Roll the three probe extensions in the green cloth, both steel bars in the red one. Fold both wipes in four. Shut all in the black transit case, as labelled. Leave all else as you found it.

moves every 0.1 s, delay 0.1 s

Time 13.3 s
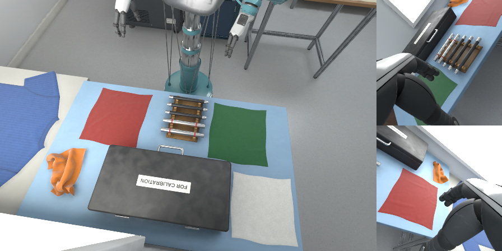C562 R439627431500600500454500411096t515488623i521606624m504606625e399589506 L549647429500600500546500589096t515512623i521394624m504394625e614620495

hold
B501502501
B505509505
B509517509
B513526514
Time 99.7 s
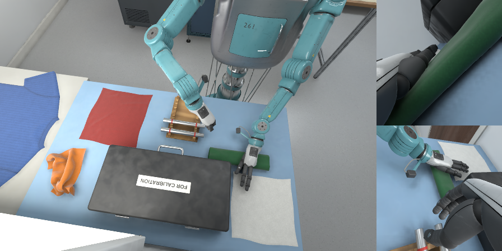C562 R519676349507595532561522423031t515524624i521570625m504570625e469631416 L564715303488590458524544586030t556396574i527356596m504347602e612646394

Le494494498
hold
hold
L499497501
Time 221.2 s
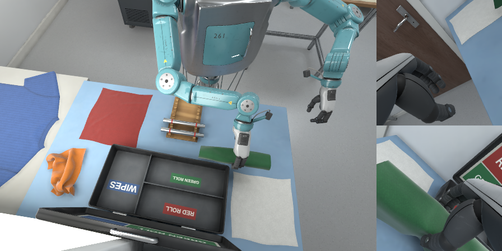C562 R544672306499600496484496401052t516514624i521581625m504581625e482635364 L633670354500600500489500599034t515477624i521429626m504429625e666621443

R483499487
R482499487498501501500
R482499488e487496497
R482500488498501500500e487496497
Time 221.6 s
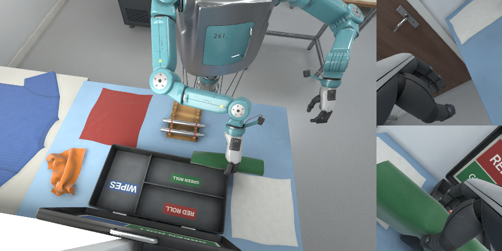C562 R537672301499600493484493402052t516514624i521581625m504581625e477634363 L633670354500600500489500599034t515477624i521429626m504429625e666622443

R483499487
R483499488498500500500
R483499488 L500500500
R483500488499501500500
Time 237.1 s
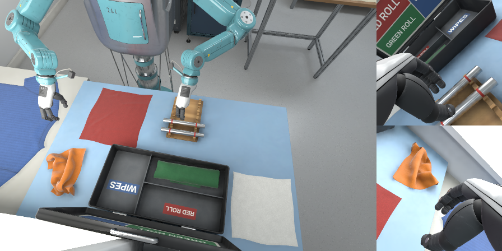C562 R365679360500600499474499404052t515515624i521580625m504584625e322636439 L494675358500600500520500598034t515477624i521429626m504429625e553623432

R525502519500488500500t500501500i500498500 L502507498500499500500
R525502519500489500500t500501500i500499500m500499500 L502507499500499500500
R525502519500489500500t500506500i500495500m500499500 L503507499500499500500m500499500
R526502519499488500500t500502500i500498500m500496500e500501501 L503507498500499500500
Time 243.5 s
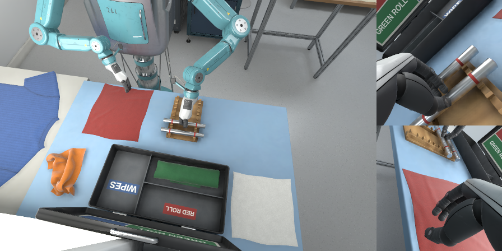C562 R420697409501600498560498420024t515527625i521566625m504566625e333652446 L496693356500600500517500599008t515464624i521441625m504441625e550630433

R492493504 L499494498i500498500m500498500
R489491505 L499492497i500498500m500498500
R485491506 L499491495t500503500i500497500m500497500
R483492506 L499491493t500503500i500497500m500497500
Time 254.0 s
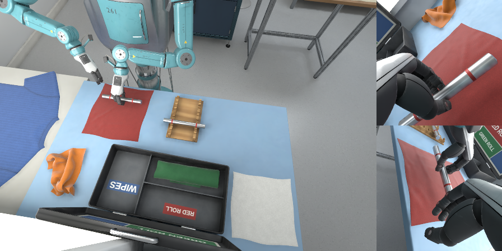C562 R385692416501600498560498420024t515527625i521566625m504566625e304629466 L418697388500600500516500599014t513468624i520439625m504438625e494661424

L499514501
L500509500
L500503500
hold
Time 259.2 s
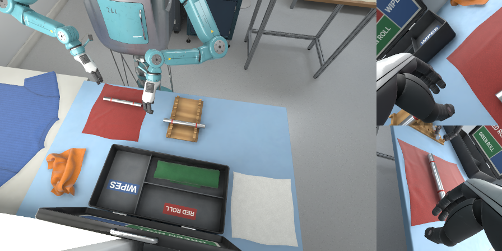C562 R385692416501600498560497420024t515527625i521566625m504566625e304629466 L461686371500600500516500599032t515476624i521430625m504430626e533645426

L534500486
L534500486
L534500487
L534500487i500499500m500499500
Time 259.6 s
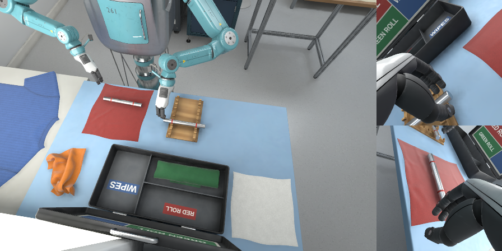C562 R385692416501600498560497420024t515527625i521566625m504566625e304629466 L475687365500600500516500599032t515477624i521430625m504430626e542638429

L534500486
L534501486
L532505487
L529510489e509488504
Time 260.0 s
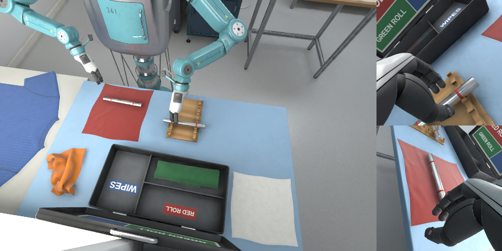C562 R385692416501600498560497420024t515527625i521566625m504566625e304629466 L490687359500600500516500599033t515477624i521429625m504429626e549631432

L519518493
L508523497
L501521500
L500515500
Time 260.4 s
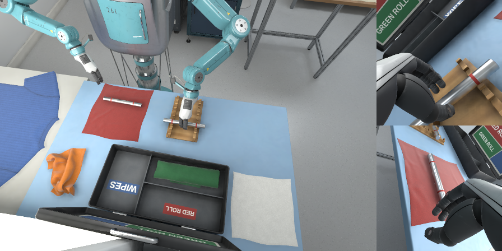C562 R385692416501600498560498420024t515527625i521566625m504566625e304629466 L497695356500600500516500599033t515477624i521429625m504429626e549632433

L500508500
hold
hold
hold
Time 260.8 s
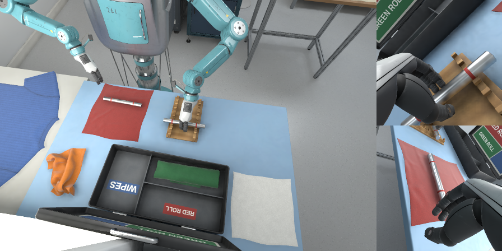C562 R385692416501600498560498420024t515527625i521566625m504566625e304629466 L497698356500600500516500599033t515477624i521429625m504429626e548633434

Lt500495500i500505500m500506500
hold
Lt500495500i500505500m500506500
Lt500496500i500505500m500506500
Lt500496500i500505500m500506500
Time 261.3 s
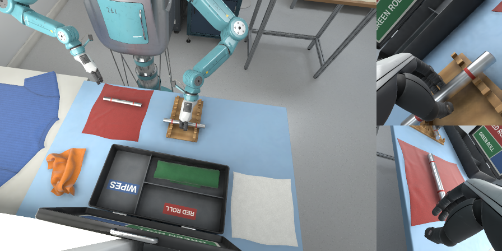C562 R385692416501600498560498420024t515527625i521566625m504566625e304629466 L497698356500600500516500599021t515471624i521435625m504436626e548633434

Lt500496500i500505500m500501499
Lt501500500i500501500m500502499
Lt501488496i499507497m500506497
Lt503476491i499515494m500510496
Lt504468486i499520492m500513495
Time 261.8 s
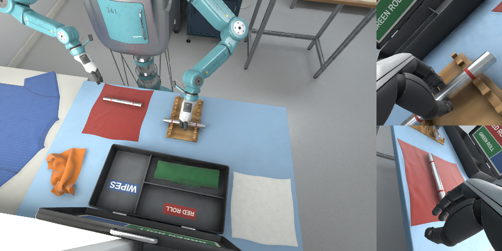C562 R385692416501600498560498420024t515527625i521566625m504566625e304629466 L497698356500600500516500599016t515469624i521438625m504438625e548633434

hold
Lt503470487i499520492
hold
hold
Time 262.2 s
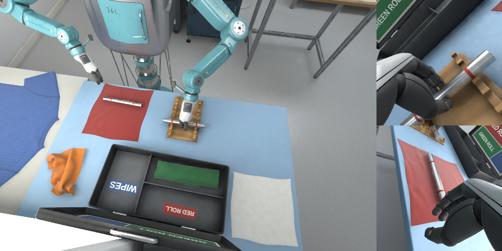C562 R385692416501600498560498420024t515527625i521566625m504566625e304629466 L497698356500600500516500599014t515468624i523439625m503439625e548633434

hold
hold
hold
L500497499
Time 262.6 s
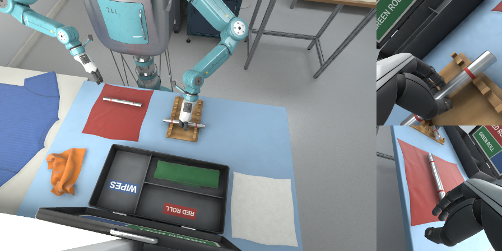C562 R385692416501600498560498420024t515527625i521566625m504566625e304629466 L497698356500600500516500599014t515468624i523439625m503439626e548633434

hold
hold
hold
L499494500
L499489500
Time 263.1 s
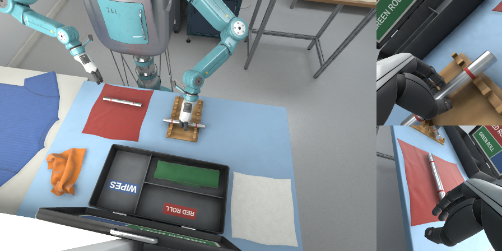C562 R385692416501600498560498420024t515527625i521566625m504566625e304629466 L496697356500600500516500599014t515468624i523439625m503439626e548633433

L498483501
L495478502
L487480505
L479486507
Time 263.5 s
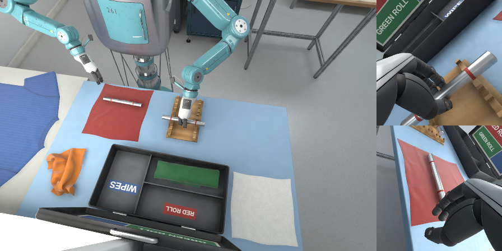C562 R385692416501600498560498420024t515527625i521566625m504566625e304629466 L494690357500600500516500599014t515468624i523439625m503439626e549631433

L474492509
L474496510
L473498510
L474499510
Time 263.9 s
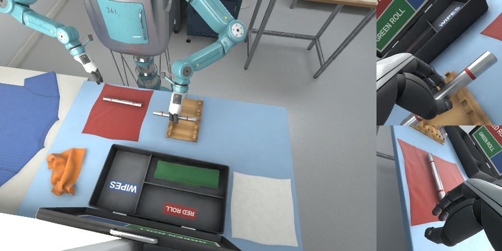C562 R385692416501600498560498420024t515527625i521566625m504566625e304629466 L483689361500600500516500599014t515468624i523439625m503439626e545636431

L473498510
L474498510
L473498510
L473498510e485511492
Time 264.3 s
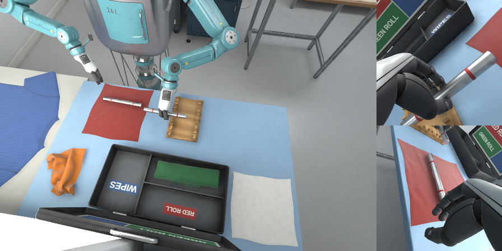C562 R385692416501600498560498420024t515527625i521566625m504566625e304629466 L472689365500600500516500599014t515468624i523439625m503439626e538642428

L473498510e484510492
L474498510e483511493
L474498510e481512494
L473499511e480512494
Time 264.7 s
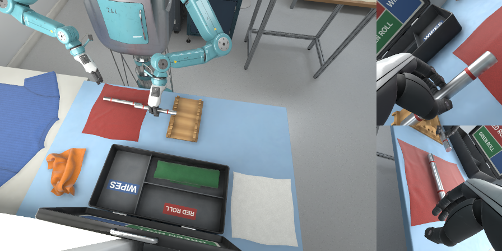C562 R385692416501600498560498420024t515527625i521566625m504566625e304629466 L460689370500600500516500599014t515468624i523439625m503439626e531647426

L474498511
L475499513i497520491m501513494
L476499514
L476500517499501500500
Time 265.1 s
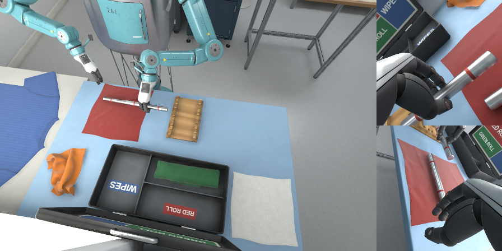C562 R385692416501600498560498420024t515527625i521566625m504566625e304629466 L450689375500600500516500599014t515468624i523439625m504439626e522652424

L477499518
L478500518
L478500518
L478500518
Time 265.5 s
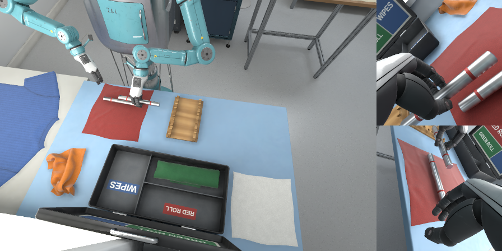C562 R385692416501600498560498420024t515527625i521566625m504566625e304629466 L440690383500600499517501599014t515468624i523440625m504439626e514656425

L478500518499500500500
L478500518e482507502
L478500518e481506502
L478500517499500501500e481507503
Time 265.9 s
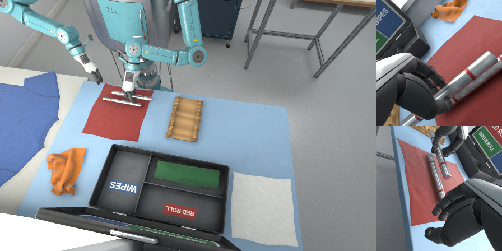C562 R385692416501600498560498420024t515527625i521566625m504566625e304629466 L431690391500600498517502599014t515468624i523440625m504439626e506660426

L479501518e480507504
L479501518e480507504
L481507515e483506506
L485514512e488505507
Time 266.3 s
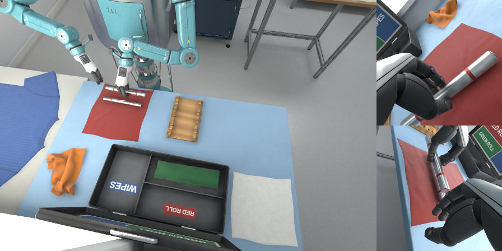C562 R385692416501600498560498420024t515527625i521566625m504566625e304629466 L422692398499600497517503599014t515468624i523440625m504439626e498663429

L492517507499500500500
L497518503
L500515500
L501510500
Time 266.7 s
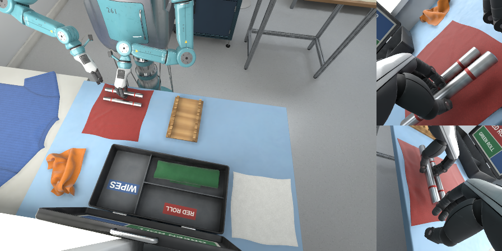C562 R385692416501600498560498420024t515527625i521566625m504566625e304629466 L420700400500600496516504599014t515468624i523440625m504439626e497664431

L500503500
hold
hold
hold
Lt503474489i496518493m501511495
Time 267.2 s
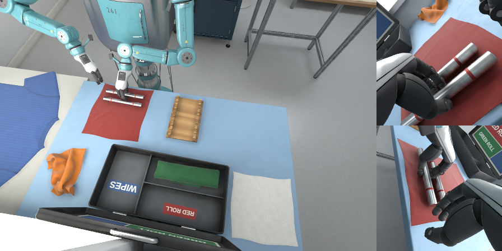C562 R385692416501600498560498420024t515527625i521566625m504566625e304629466 L420702400499600496517504599014t515468624i523440625m504439626e497664432

Lt502477491i496516494m501510496
L500500500t501488496i499508497m501505498
Lt499500500i503501500m499500500
Lt500501500i504500500m499498500
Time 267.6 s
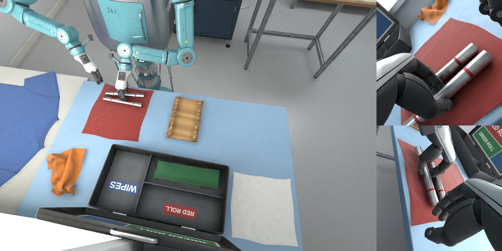C562 R385692416501600498560498420024t515527625i521566625m504566625e304629466 L420702399499600496517504599015t516469624i520439625m504439626e497664432

Li502499500
hold
Lt500499500m500499500
Lt500501499i500499499m500498499
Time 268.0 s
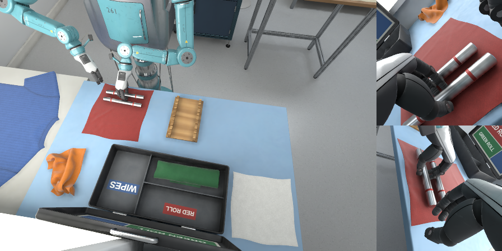C562 R385692416501600498560498420024t515527625i521566625m504566625e304629466 L420702399499600496517504599020t515471624i523437625m503436626e497664432

Li500498499
Lt500502499i501497499m500497500
Li500498500
Li500500501
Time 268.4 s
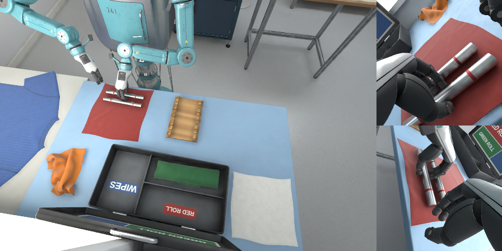C562 R385692416501600498560498420024t515527625i521566625m504566625e304629466 L420702400499600496517504599024t515473623i524434624m503435625e497664432

Lm501498501
Li500501500
hold
hold
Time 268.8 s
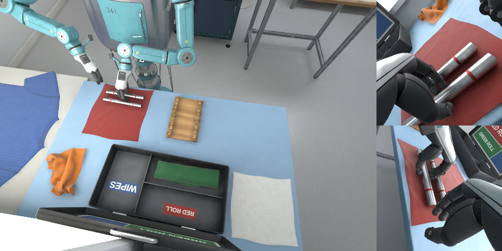C562 R385692416501600498560498420024t515527625i521566625m504566625e304629466 L420702400499600496517504599025t515474623i524435625m504433626e497664432

hold
hold
L500501500m499499500
hold
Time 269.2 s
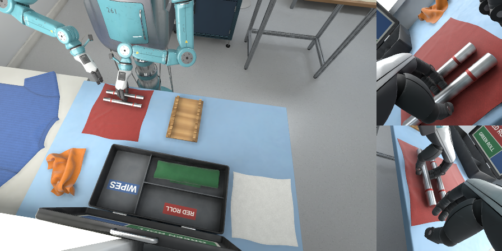C562 R385692416501600498560498420024t515527625i521566625m504566625e304629466 L420702400499600496517504599025t515474623i524435625m504433626e497664432

L500501500
hold
Lm500500499
hold
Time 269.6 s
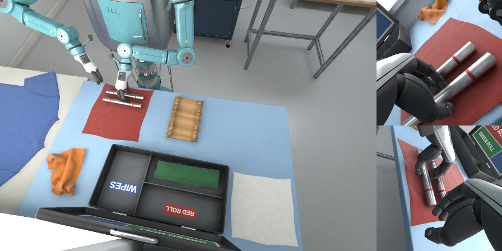C562 R385692416501600498560498420024t515527625i521566625m504566625e304629466 L420702400499600496517504599025t515474623i524435625m503432626e497664432

hold
R500500500500499500500 L500497500
R501500500 L500493500m500500501
R503501500500498500500 L500488500t500500501
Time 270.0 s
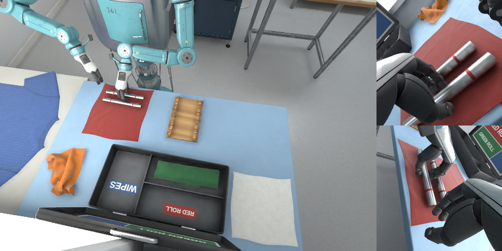C562 R385692416501600498560498420024t515527625i521566625m504566625e304629466 L420701400499600496517504599025t515474623i524435625m503433625e497664432

R504501499500497500500 L500484500i499499500
R504500499500496500500 L502480501i498499501m501500500
R505500499500496500500 L505480501500501500500e503496492
R506501500500496500500 L510486502500506500500i499499500
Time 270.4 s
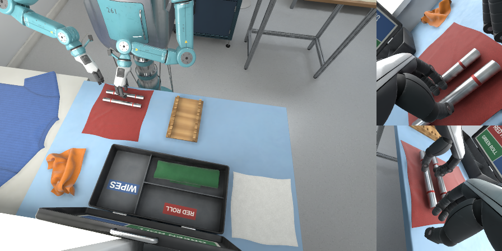C562 R387692416501600498564498423024t515527625i521566625m504566625e305630464 L420694400499600496517504599026t515474624i522434625m504433626e497663430

R506501500500495500500 L513492502500511500500
R505501499500495500500 L517496503501514499500
R505501499500496500500 L519499503501514499500
R505501499500496500500 L519500504500514500500
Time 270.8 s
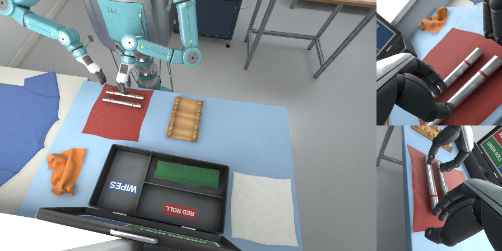C562 R389692416501600498569498428024t515527625i521566625m504566625e306630462 L426691401499600497533503594026t515474624i522433625m504433626e508660428

R505501499500495499500 L519500504500514500500
R504502500500495499500 L519500504501514500500
R503503500500496500500 L520500503501514500500
R504503500500496500500 L520500503500514500500
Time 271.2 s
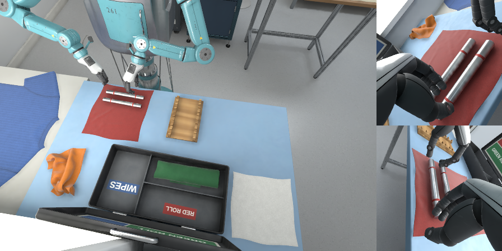C562 R391693416502600498574497432024t515527625i521566625m504566625e306631461 L435691402499600497552503586026t515474624i522433625m504433626e523654428

R504503499500497500500 L519500503500514500500
R504505499 L519500504500514500500
R503506499 L519500504501513500500
R503507500 L518501503501514500500
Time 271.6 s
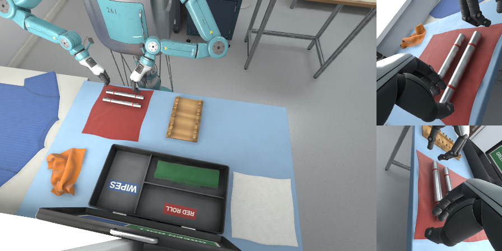C562 R393695415502600498576497435024t515527625i521566625m504566625e308632459 L443691404498600497568503573026t515474624i522433625m504433626e535645429

R502507500 L517503502500513500500
R501507500 L514509502500509500500e516483502
R501507500 L510515502500506500500
R501507500 L505518501
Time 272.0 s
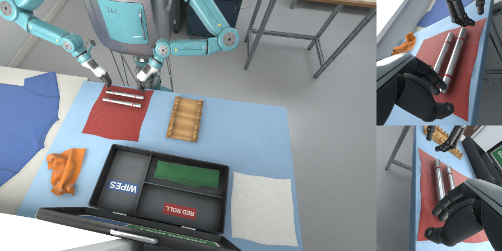C562 R393698415502600498576497435024t515527625i521566625m504566625e309634459 L450693405498600498579503561026t515474624i522433625m504433626e543638430

R501506500 L501517500
R501504500 L500514500
R500503500 L500510500
R500502500
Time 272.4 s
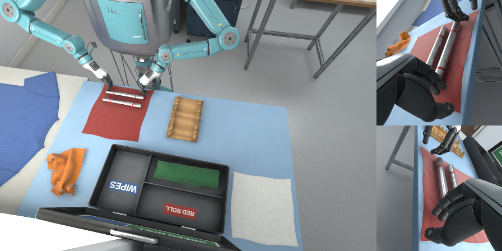C562 R394700415502600498576497435024t515527625i521566625m504566625e309635459 L450700405498600498580503560026t515474624i522433625m504433626e542640431

hold
hold
R500501500 L500501500
R500502500 L500503500
R500504500 L499505500
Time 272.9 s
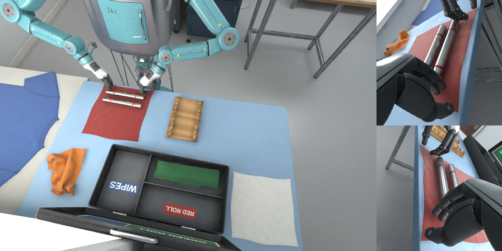C562 R394701415502600498576497435024t515527625i521566625m504566625e309635459 L450701405498600498580503560026t515474624i522433625m504433626e542640431

R500505500 L499506500
R500504500 L499505500
R500503500 L500503500
Lt500499500
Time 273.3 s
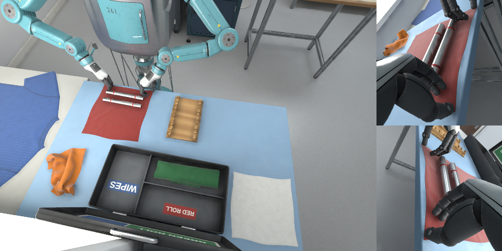C562 R394702415502600498576497435024t515527625i521566625m504566625e310636460 L450702405498600498580503560026t515474624i522433625m504433625e541641432

L500503499t501499500
Rt501500500
hold
Lt501498500
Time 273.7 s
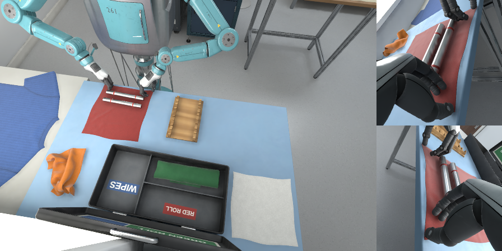C562 R394702415502600498576497435024t515527624i521566625m504566625e310636460 L450702405498600498580503560026t515474624i522433625m504433626e541641431

Rt501501500i500498500m500499500 Lt501497500i499502500m500502500
R500502499t501505499 Lt501493499i499503499m500503499
Rt501509498i500495499m500497499 Lt502486497i499508498m500505498
Rt501512497i500494498m500496499 Lt502482495i500510497m500506498
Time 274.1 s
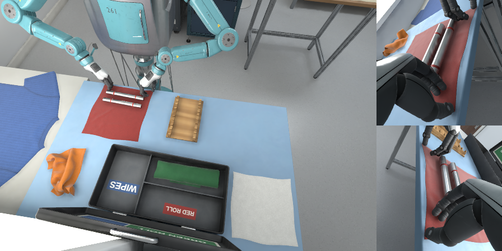C562 R394702415502600498576497435020t515530624i521565625m504565625e310636459 L450702405498600498580503560021t515471624i521436625m504435625e541641431

Rt501507498m500497499 Lt501489497i500506499m500504499
Rt500502500i500499500m500499500 Lt499511503i500494502m500496501
Rt500497501i500501501 Lt499514504m500494502
Rt500498501 Lt499510503i500494502m500496502
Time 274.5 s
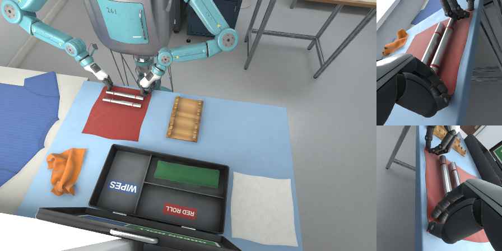C562 R394703415502600498576497435008t516538622i521560624m504562624e310636460 L450703405498600498580503560010t516463622i521439624m504437624e541641431

Rt500500501i500499500m500499500 L500502499t499507502m500500501
R501501499t500502500 Lt499503501i500501500m500502500
Rt500505499i500496499m500497500 Lt500498500i500502500
R501501499t500504499 L500503499t501491498i500506499m500503499
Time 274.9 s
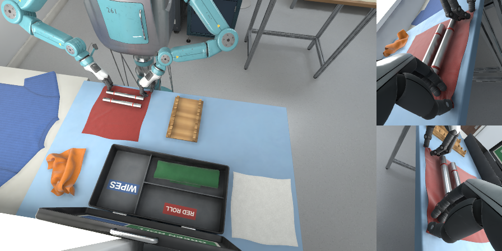C562 R394703415502600498576497435008t516538623i521560624m504562624e310636459 L449702405498600498580503560017t515468624i521436625m504436625e541641431

Rt500501500i500498500 Lt501485496i500509497m500504498
Rt500498501i500500501 Lt501488496
R500500500t500497501i500502501 Lt500496499i500503499
Rt500497501 Lt500503501i500499501m500500501
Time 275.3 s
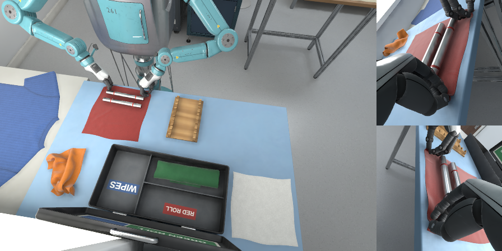C562 R394703415502600498576497435003t516540622i521557624m504560624e310636459 L449703404498600498580503560000t516456621i521444623m504440623e541641431

Rt500497501 Lt500499500i500501500m500501500
R500501499t500496501 Lm500501500
R501501499t500497501m500501501 L499501500t501493497i500505498m500503499
Rt500502499i500498499m500499500 Lt501493497
Rt500508498i500495498m500498499 Lt501495498
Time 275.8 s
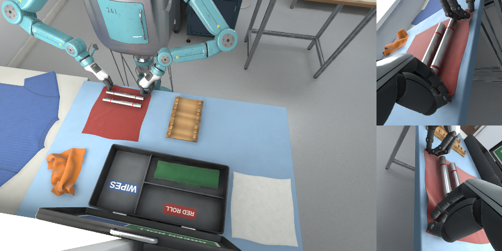C562 R395702414502600498576497435007t516537623i521559625m504560625e310636459 L449703404498600498580503560000t516454620i521445623m504442623e541641431

Rt501509497i500494498m500497499 Li500504499m500501500
Rt501513495i499492497m500496498 L500500499t502489496i499508497m500503499
R501500499t502514494i499491497m500495498 L499500499t502488495i499509497
Rt502514494i499490496m500495498 Lt502487495i499511496m500504499
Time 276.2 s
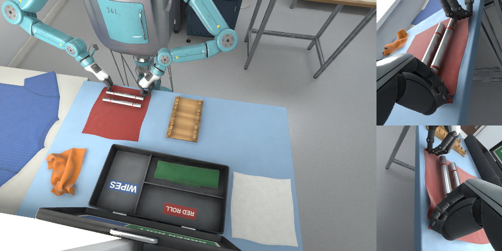C562 R395703414502600498576497435000t515546621i521554623m504556623e311637459 L449703404498600498580503560000t515453620i521445623m504444623e541641431

R501500499
R501500499t503514494i500488495m500497499 L499501499t503488494i500512495m500503499
Lt503487494i499513495m500503499
Ri499487495
